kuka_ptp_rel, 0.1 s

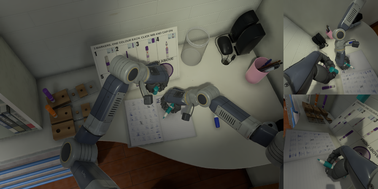R joints 9 59 -84 51 86 -43 -25, 545 73 24, -13 7 -99, 50 87 0, 18, tips 15 28 124, 23 61 125, 6 61 125, -10 43 56, -22 42 51. L joints 36 60 -51 85 69 -89 -28, 541 142 240, -1 2 -100, -51 86 2, 10, tips 15 -32 124, 24 -57 126, 6 -57 125, -10 -43 56, -22 -42 51. Torso joints 580. Base. Camera 137 178 1132, 39 1 -92, 7 -100 1

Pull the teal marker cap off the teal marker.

R: PTP_REL {A1 0.00, A2 -0.03, A3 0.02, A4 -0.02, A5 0.02, A6 -0.01, A7 -0.05}
R: GRIP(22.8)
R: SET_middle({middle_x 0.0, middle_y 1.4, middle_z 0.0})
R: SET_ring({ring_x 0.1, ring_y -1.2, ring_z 2.1})
R: SET_little({little_x -0.5, little_y -0.6, little_z 2.0})
L: GRIP(0.0)
